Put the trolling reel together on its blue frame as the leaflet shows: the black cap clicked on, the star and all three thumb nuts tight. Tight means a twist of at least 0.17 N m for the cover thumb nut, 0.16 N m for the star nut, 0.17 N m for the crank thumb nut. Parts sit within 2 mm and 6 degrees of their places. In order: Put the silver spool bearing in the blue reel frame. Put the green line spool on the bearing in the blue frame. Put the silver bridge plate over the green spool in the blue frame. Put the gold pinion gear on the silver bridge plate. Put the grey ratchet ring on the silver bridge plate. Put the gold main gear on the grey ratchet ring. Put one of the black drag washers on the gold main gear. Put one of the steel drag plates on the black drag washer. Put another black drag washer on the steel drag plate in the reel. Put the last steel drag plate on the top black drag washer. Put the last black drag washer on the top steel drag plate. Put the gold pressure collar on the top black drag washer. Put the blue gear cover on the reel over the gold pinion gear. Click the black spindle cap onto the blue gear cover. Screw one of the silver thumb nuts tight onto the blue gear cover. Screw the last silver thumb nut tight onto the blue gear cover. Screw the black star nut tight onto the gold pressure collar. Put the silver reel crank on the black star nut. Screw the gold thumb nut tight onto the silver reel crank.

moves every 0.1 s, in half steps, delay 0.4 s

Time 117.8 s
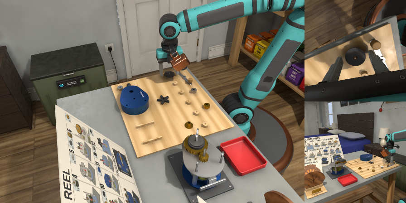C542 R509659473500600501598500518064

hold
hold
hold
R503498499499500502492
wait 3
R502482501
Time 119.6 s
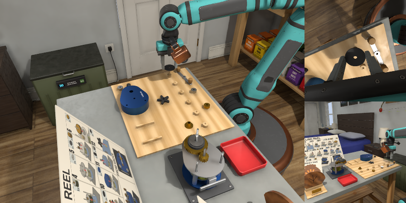C542 R509649473500600500598500518048

R504442484500498500500
R507414458500496500500
R511406431500494500500
R513408398500494500500
R515416372498494499500
R519430353498494499500
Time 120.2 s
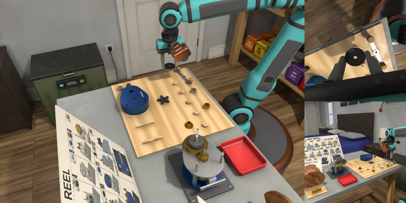C542 R509644472500600500598500518048

R520444342498492499500
R521456336498492499500
R523464333496492498500
R522472330496492498500
R522476330
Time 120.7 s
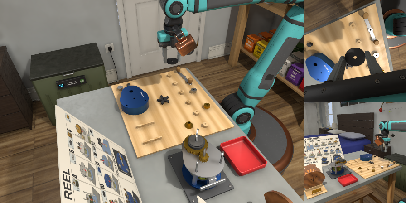C542 R512628450500600501598500522048

R523484328498492499500
R523486328
R523490328498492499500
R523492328498492499500
R522494330498492499500
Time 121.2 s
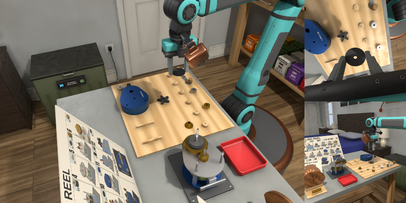C542 R516621417500600501596500527048

R521496332498494499500
R521500341498494499500
R521502354496494498500
R518502375
R513500400
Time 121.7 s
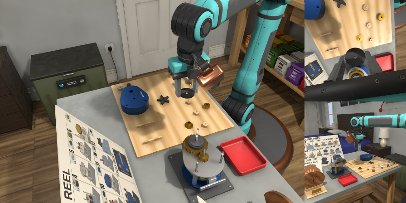C542 R520620384500600502595499532048

R509500434498498499500
hold
R502498488
hold
hold
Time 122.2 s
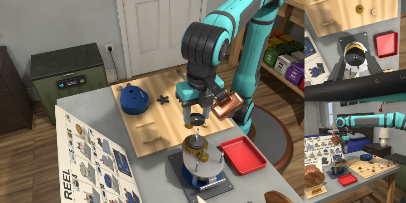C542 R524620358501600501594499534048

hold
hold
hold
hold
R502496505
hold
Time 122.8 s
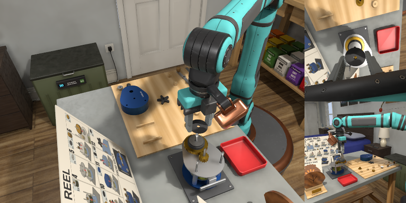C542 R524620355501600501594499535048

hold
R501498503
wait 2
R501502503
R501508503
R501514503
R501518503
R501524503
R501528503
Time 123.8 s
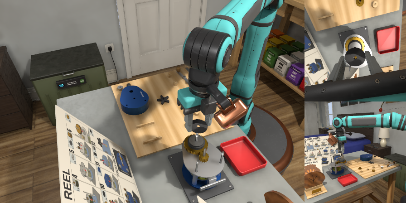C542 R524620355501600501594499535048

R501530503
R501528503
R501532503
R501536503499500502500
R501540503
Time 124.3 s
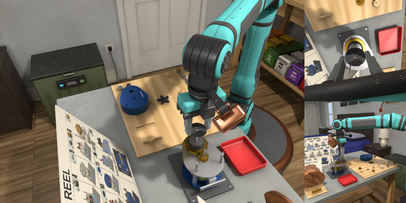C542 R524625355501600501594499535048

R503538504
R501528503
hold
hold
hold
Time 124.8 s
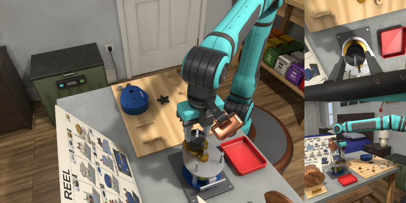C542 R524632355501600501594499535048

hold
hold
R501498503500500500514
R501498503500500500510
hold
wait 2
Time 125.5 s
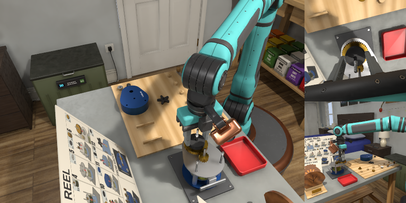C542 R524635355500600500594499535048

hold
R504468502
R502440505
R502412517
R502406538500500500471
R503428579
R504462618
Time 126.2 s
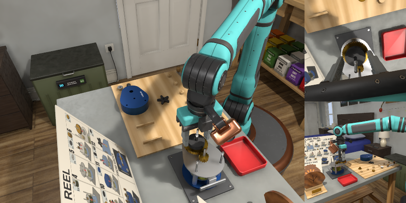C542 R524634355501600501594499535058

R505500646
R505530653
R505566637
R503596616
R501614585499500502500
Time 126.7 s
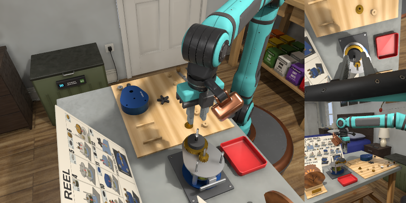C542 R524620368501600500594499535029

R502618558
R502608533
R504590518
R502560508
hold
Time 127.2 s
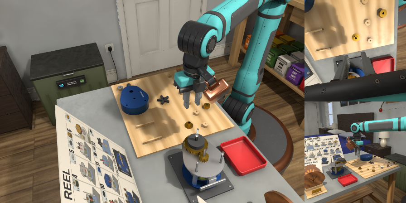C542 R524636391501600500594500535029

hold
R502502501
hold
hold
hold
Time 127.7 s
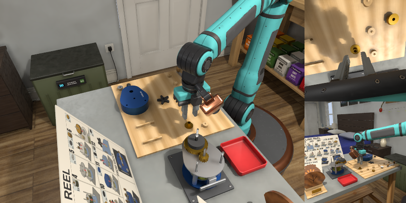C542 R524650394500600500594500535029

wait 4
R502516501
R502532501
R502546501
R502548501
R502540501502500501500
R502532501
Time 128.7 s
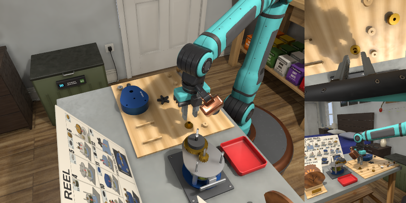C542 R524651394500600500594500535029

R502518501
hold
hold
hold
hold
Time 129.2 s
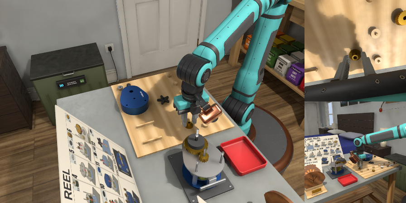C542 R524660394500600501594500535029

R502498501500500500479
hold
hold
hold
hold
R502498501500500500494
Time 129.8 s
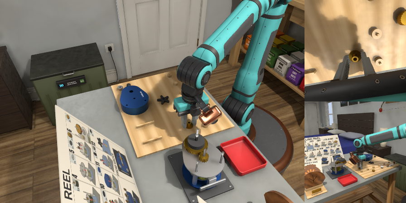C542 R524661394500600501594500535014

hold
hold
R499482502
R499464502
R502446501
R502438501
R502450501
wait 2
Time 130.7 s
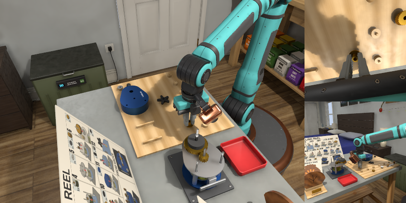C542 R524657394500600501594500535014

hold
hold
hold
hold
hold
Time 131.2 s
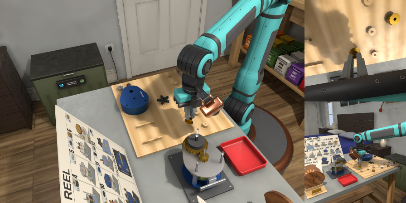C542 R524651394500600501594500535005

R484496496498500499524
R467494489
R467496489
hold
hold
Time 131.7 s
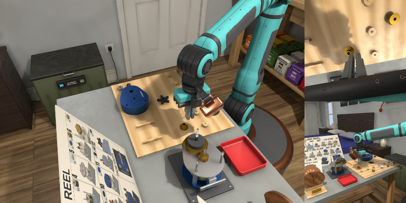C542 R524651394500600501594500535018

hold
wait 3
R502522501
R502546501
R502560501
R502554501499500502500
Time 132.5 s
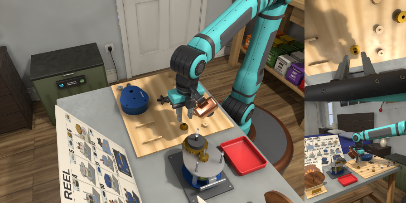C542 R519651393500600500594500535029

R502536501
hold
hold
hold
hold
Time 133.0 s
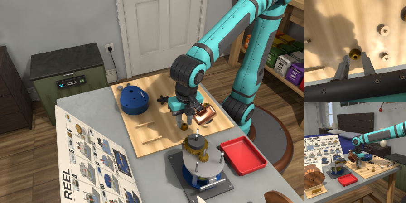C542 R519660392500600500594500535029

R501498503500500500479
hold
hold
hold
hold
hold
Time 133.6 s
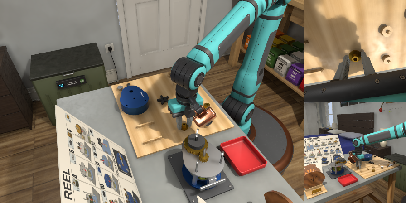C542 R519661393500600500594500535014

R502480501500500500492
R502464501
R502444501
R502438501
R502450501
R502470501
hold
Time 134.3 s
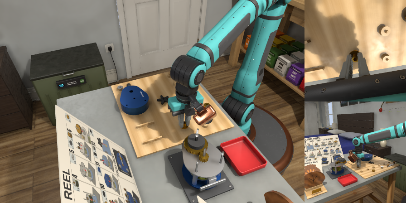C542 R519657393500600500594500535013

hold
hold
hold
R500472500
R502442496
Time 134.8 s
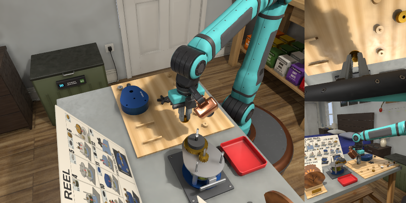C542 R519651393500600500594500535013

R502410488
R504390475
R508382452
R510380428
R513396400
R515416381
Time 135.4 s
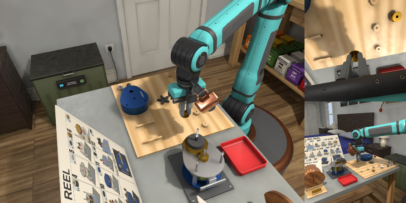C542 R520640391500600500594500535013

R516444374
R515466376
R516484392
R512494411
R509496441
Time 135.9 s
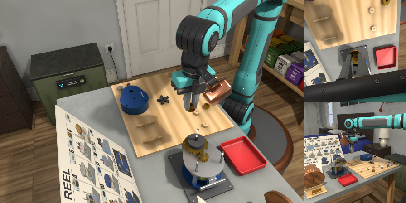C542 R522621372500600500594500535013

hold
hold
hold
R502498501
hold
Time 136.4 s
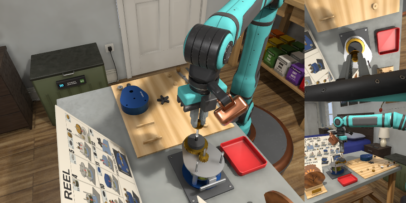C542 R524619356500600500594500535013

hold
R501502503499500502500
R501508503
R501514503
R501518503
R501524503
R501528503
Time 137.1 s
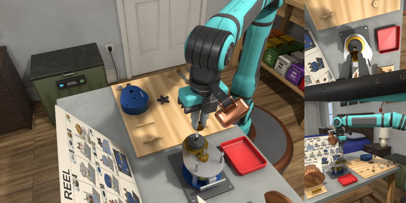C542 R524619355499600500594501535013

R501528503
R501528503
R501528503
R501532503
R501536503
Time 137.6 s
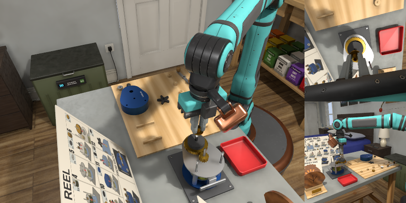C542 R524625355499600500594501535013

R501536503
R501524503
hold
hold
hold
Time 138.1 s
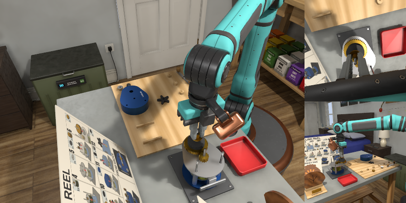C542 R524631355499600500594501535013

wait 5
R503496504500500500514
R503496504500500500510
hold
R501498503
hold
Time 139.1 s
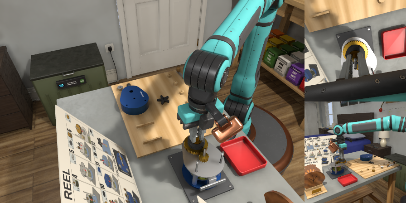C542 R524633355499600500594501535017

hold
R501468503
R499440506
R487420525
R469420549500500500540
R443442583500500500540
R423466611500500500540
